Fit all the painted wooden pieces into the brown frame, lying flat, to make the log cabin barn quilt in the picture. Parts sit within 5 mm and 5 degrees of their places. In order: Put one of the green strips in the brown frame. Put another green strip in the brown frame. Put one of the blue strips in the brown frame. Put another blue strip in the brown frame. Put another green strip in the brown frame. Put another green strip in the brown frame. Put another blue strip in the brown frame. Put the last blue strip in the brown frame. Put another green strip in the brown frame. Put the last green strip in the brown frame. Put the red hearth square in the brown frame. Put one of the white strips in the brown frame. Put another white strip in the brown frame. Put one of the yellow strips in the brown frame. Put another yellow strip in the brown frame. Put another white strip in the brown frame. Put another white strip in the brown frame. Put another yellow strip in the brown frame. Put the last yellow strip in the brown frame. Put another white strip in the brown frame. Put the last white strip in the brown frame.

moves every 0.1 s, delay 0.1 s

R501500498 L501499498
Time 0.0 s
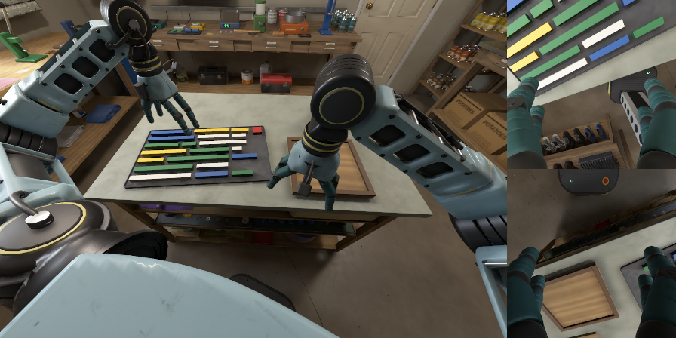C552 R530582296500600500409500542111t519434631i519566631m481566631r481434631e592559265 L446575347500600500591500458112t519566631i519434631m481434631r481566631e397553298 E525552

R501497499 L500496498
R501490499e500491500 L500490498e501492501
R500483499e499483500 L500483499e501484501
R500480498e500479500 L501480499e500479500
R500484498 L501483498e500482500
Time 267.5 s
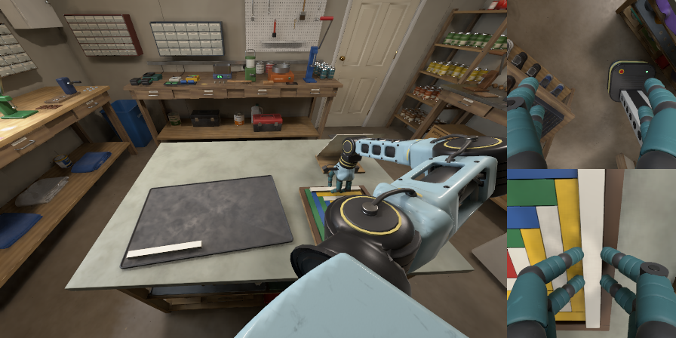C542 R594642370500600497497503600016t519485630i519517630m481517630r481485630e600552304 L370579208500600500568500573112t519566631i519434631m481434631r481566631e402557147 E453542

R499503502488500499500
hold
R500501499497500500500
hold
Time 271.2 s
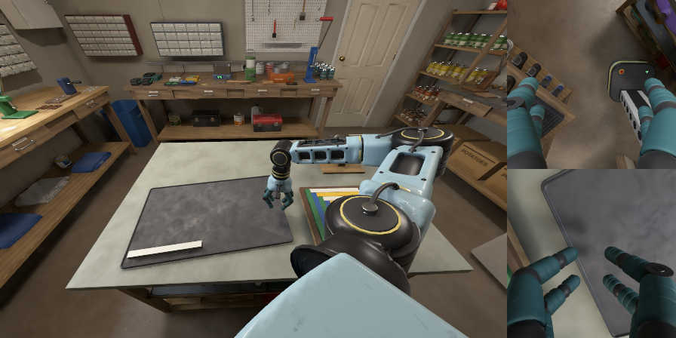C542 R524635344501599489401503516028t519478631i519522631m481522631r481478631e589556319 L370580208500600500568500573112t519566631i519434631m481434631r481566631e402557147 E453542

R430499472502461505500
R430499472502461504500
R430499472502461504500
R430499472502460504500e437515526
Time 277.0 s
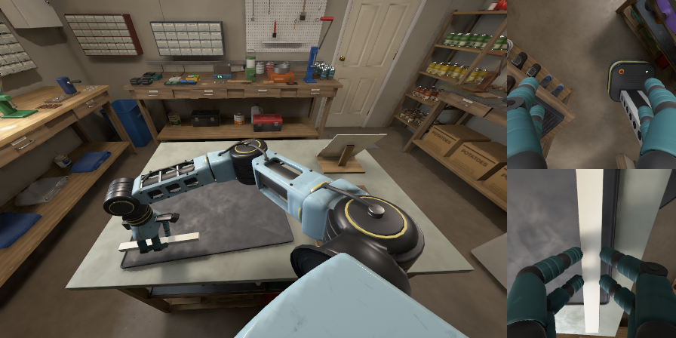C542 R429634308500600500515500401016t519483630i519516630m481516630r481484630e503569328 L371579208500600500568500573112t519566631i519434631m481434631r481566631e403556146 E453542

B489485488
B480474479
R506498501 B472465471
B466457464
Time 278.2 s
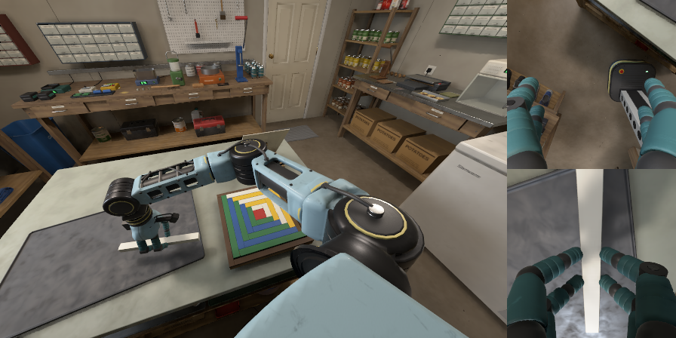C542 R428634308500600500515500401016t519484630i519516630m481516630r481484630e498569326 L370579208500600500568500573112t519566631i519434631m481434631r481566631e400556145 E453542

B495491493
B496490493
B492479485
B485466475
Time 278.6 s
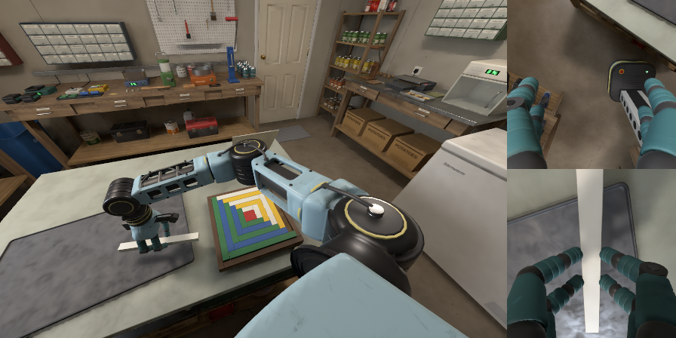C542 R429635309501600500515500401016t519484630i519516630m481516630r481484630e502569328 L371580208501600500568499573112t519566631i519434631m481434631r481566631e404557147 E453542

B480454467
B476446461
B474442458
B474443458
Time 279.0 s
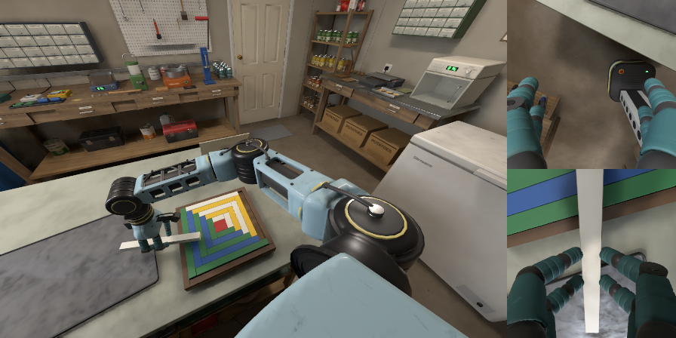C542 R430634309500600500515500401016t519484630i519516630m481516630r481484630e498569326 L372579208500600500568500573112t519566631i519434631m481434631r481566631e401556143 E453542

B476446461
B479452465
B483462472
B489475481
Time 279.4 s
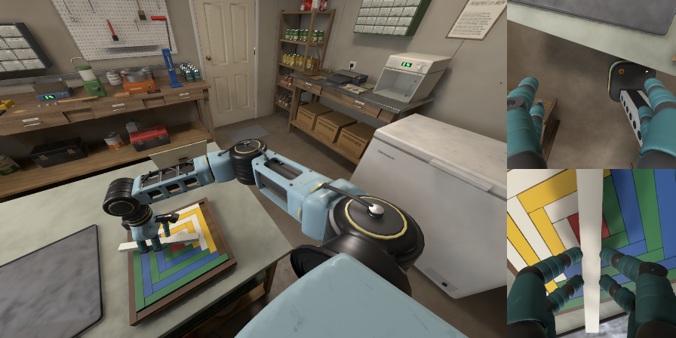C542 R429634308500600500515500401016t519484630i519516630m481516630r481484630e498569326 L371579208500600500568500573112t519566631i519434631m481434631r481566631e401556144 E453542

B495488491
hold
hold
hold
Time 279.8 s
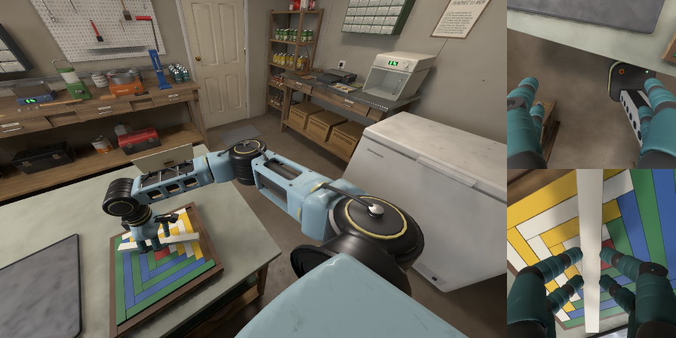C542 R429635308500600500515500401016t519484630i519516630m481516630r481484630e502569327 L370579208500600500568500573112t519566631i519434631m481434631r481566631e403556146 E453542

hold
hold
hold
hold
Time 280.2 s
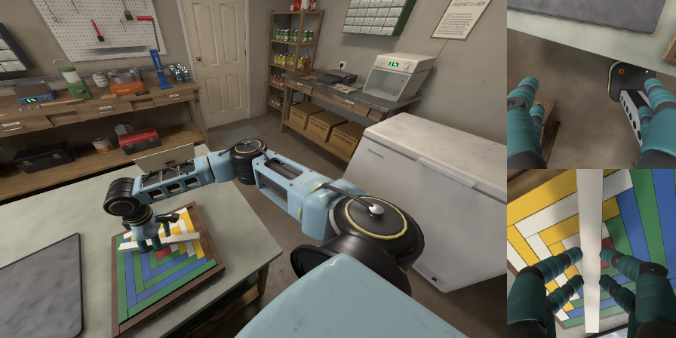C542 R429634308500600500515500401016t519484630i519516630m481516630r481484630e502569327 L371579208500600500568500573112t519566631i519434631m481434631r481566631e403556146 E453542

hold
R509499505500511500500
R518499510500522500500
R526499516500532500500
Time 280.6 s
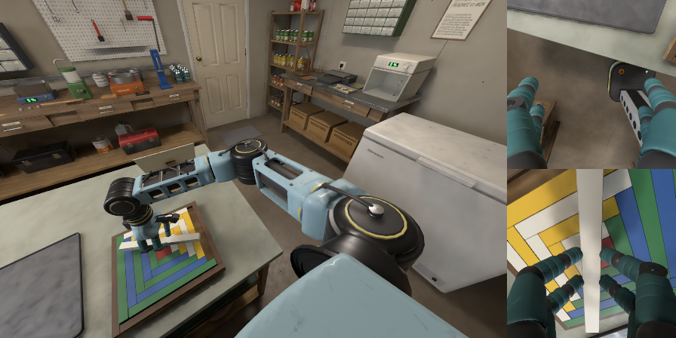C542 R430634309501600500510500401016t519484630i519516630m481516630r481484630e503569328 L371579208500600500568500573112t519566631i519434631m481434631r481566631e403556147 E453542

R529500518500537500500
R530500519500540500500
R530499518500541500500
R531499518500541500500e531499513
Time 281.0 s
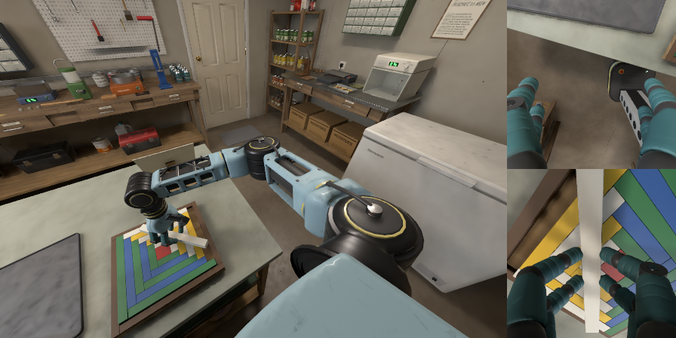C542 R438634314500600500471500404016t519484630i519516630m481516630r481484630e511570332 L371579208500600500568500573112t519566631i519434631m481434631r481566631e403556146 E453542

R531500518500541500500e529499511
R531500519500541500500e529498510
R530502518500540500500
R525507516500533500500
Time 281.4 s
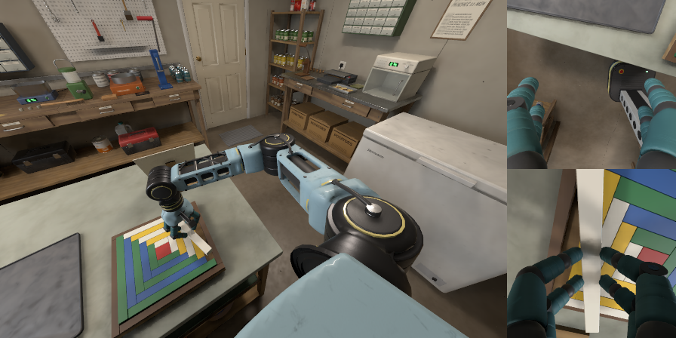C542 R447635320500600500433500426016t519484630i519516630m481516630r481484630e521570336 L371579208500600500568500573112t519566631i519434631m481434631r481566631e403556146 E453542

R520513512500525500500
R512512507500515500500
R507508503
hold
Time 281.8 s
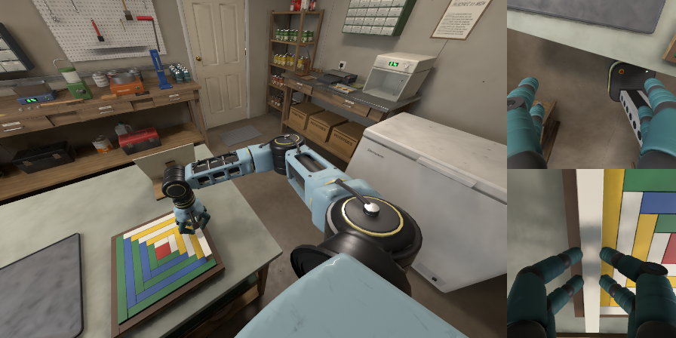C542 R453638324500600500415500447016t519484630i519516630m481516630r481484630e527571337 L371579208500600500568500573112t519566631i519434631m481434631r481566631e403556146 E453542

hold
hold
R502503501
R503507501
R503509501
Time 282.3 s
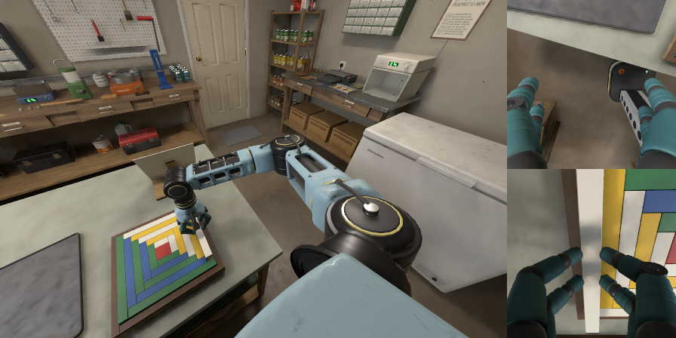C542 R453639324500600500415500448016t519484630i519516630m481516630r481484630e528571337 L371579208500600500568500573112t519566631i519434631m481434631r481566631e403556146 E453542

R502509500
R502506498
R502503495
R501500494
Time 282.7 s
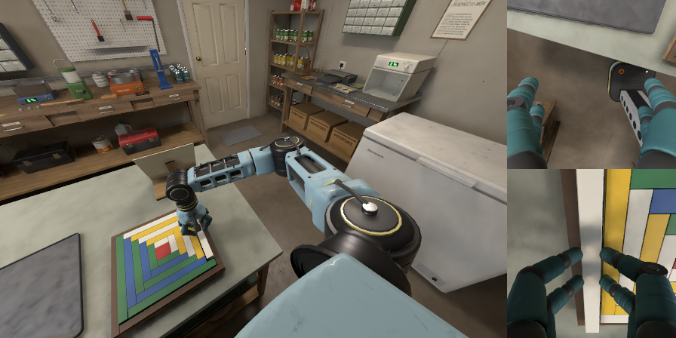C542 R454642324500600500415500448016t519484630i519516630m481516630r481484630e528572337 L371579208500600500568500573112t519566631i519434631m481434631r481566631e403556146 E453542

R499500495
R498500497
R499500498500500501500
R501501500497500505500
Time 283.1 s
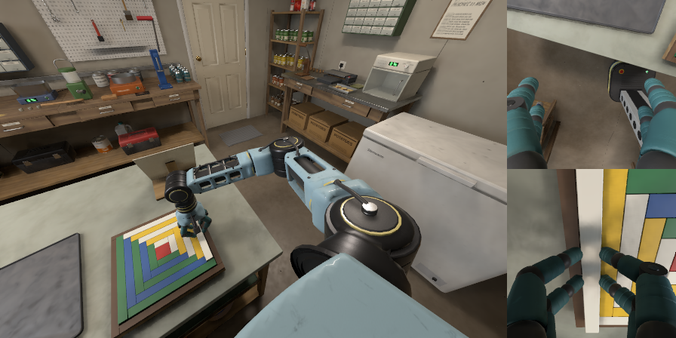C542 R453642323500600500415500448016t519483630i519516630m481516630r481483630e527573337 L371579208500600500568500573112t519566631i519434631m481434631r481566631e403556146 E453542

R502502501494500509500
R504503502491500512500i500484494r500518492
R504503502491500514500
hold
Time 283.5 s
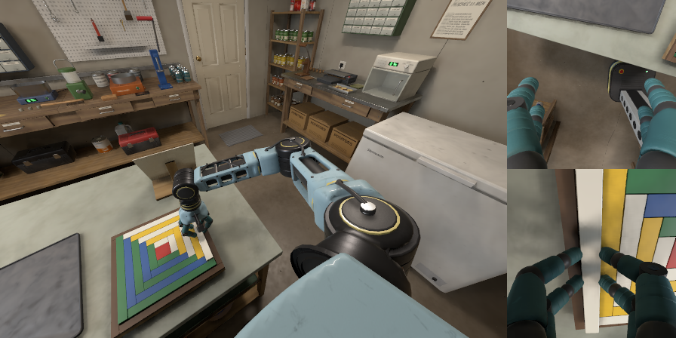C542 R454642323491599494415490448016t519483630i519516630m481516630r481483630e532573338 L371579208500600500568500573112t519566631i519434631m481434631r481566631e403556146 E453542

hold
R501501500498500503500
hold
hold
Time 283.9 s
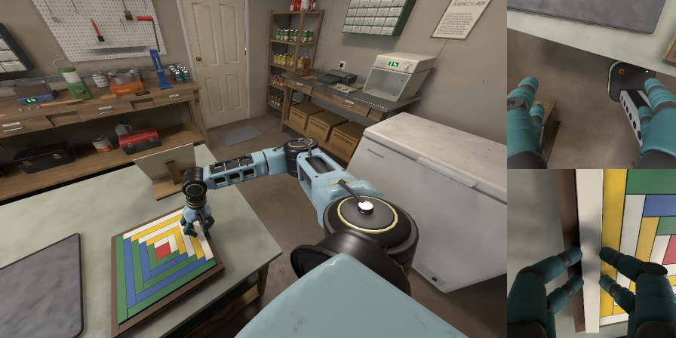C542 R454642323484598490416481449016t519483630i519516630m481516630r481483630e537574338 L371579208500600500568500573112t519566631i519434631m481434631r481566631e403556146 E453542

hold
R501499500
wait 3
Rt500509497i500486494m500486494r500516493
Rt500504499i500494498m500494498r500507498
Rt500499500i500501500m500501500r500499500
Rt500497500i500503500m500503500r500497500
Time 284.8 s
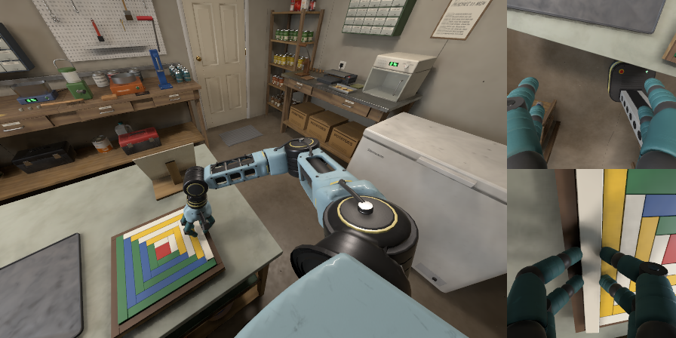C542 R454642323484598490416481449017t519483630i519517631m481517630r481483630e538574338 L371579208500600500568500573112t519566631i519434631m481434631r481566631e403556146 E453542

Rt500495500i500505500m500504500r500495500
Rt500492500i500508500m500508500r500493500
Rt500494500
hold
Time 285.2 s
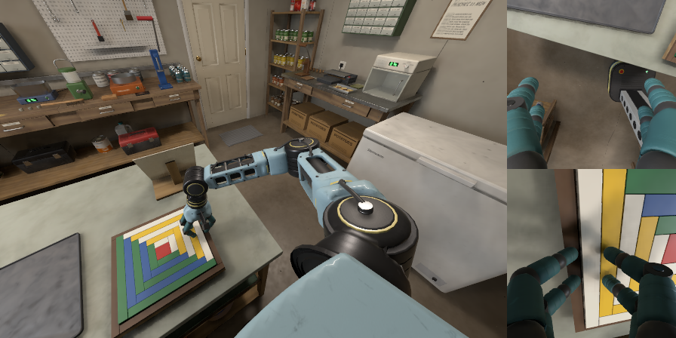C542 R454642323484598490416481449030t519476630i519522631m481522631r481477631e538574338 L371579208500600500568500573112t519566631i519434631m481434631r481566631e403556146 E453542

hold
R501490499t500500501
R502478499
R507463496501500498500
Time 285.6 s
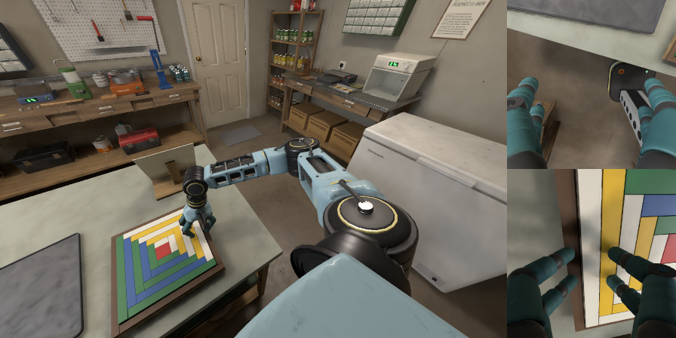C542 R454641323484598490416481449035t519474631i519526631m481526631r481475631e538574338 L371579208500600500568500573112t519566631i519434631m481434631r481566631e403556146 E453542

R514454492502500496500
R522449486504500494500
R529449482505500492500
R534450479505500491500
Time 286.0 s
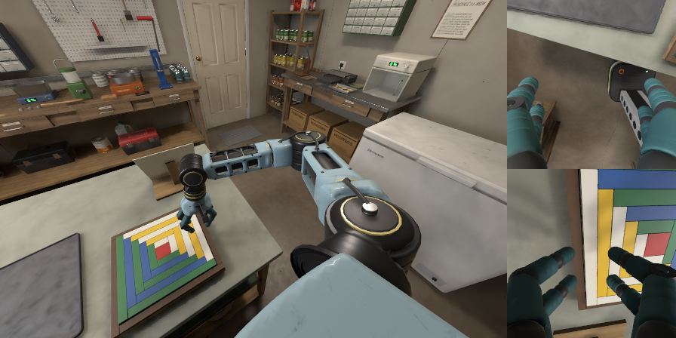C542 R458627321487599492416485448035t519474631i519526631m481526631r481475631e540569339 L371579208500600500568500573112t519566631i519434631m481434631r481566631e403556146 E453542

R536452479505500490500
R533457481505500491500
R528464484504500492500e503482502
R520476489503500494500
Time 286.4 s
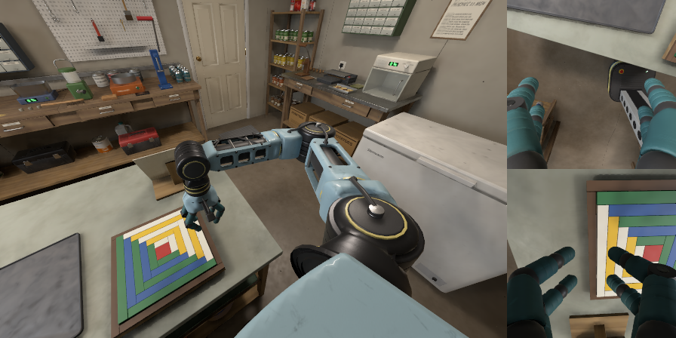C542 R468613315496600498415495448035t519474631i519526631m481526631r481475631e543563340 L371579208500600500568500573112t519566631i519434631m481434631r481566631e403556146 E453542

R512487493
hold
hold
R502499499
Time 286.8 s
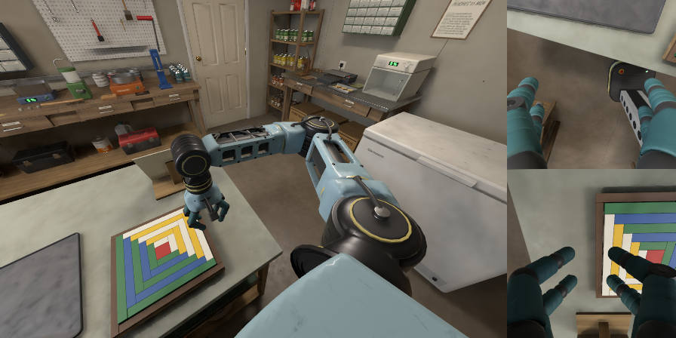C542 R472608313500600500415500448035t519474631i519526631m481526631r481475631e544559340 L371579208500600500568500573112t519566631i519434631m481434631r481566631e403556147 E453542

hold
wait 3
R500500499
hold
hold
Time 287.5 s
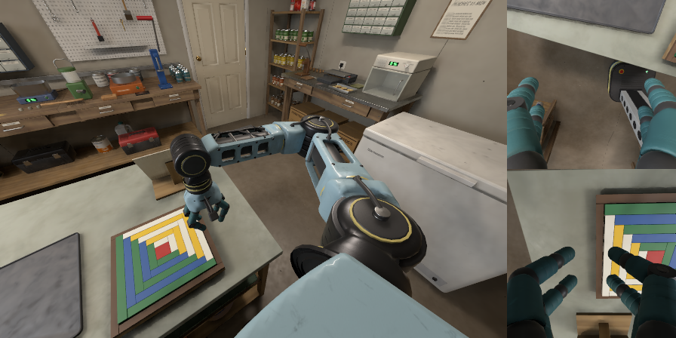C542 R472608312500600500415500448035t519474631i519526631m481526631r481475631e543559340 L371579208500600500568500573112t519566631i519434631m481434631r481566631e403556147 E453542

hold
hold
hold
hold
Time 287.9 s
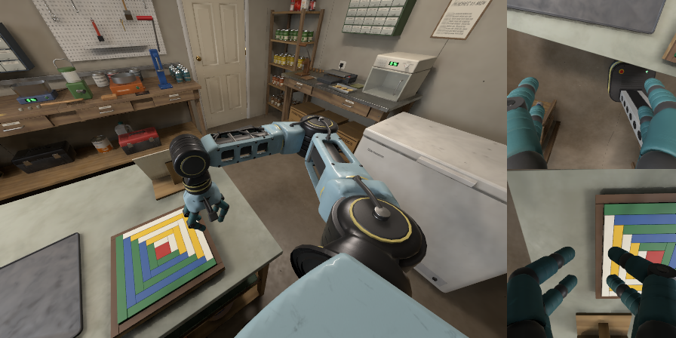C542 R472608312500600500415500448035t519474631i519526631m481526631r481475631e543559340 L371579208500600500568500573112t519566631i519434631m481434631r481566631e403556147 E453542

hold
hold
hold
hold
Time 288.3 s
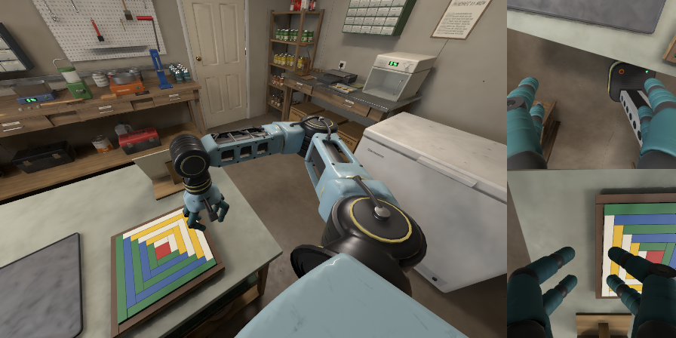C542 R472608312500600500415500448035t519474631i519526631m481526631r481475631e543559340 L371579208500600500568500573112t519566631i519434631m481434631r481566631e403556147 E453542

done
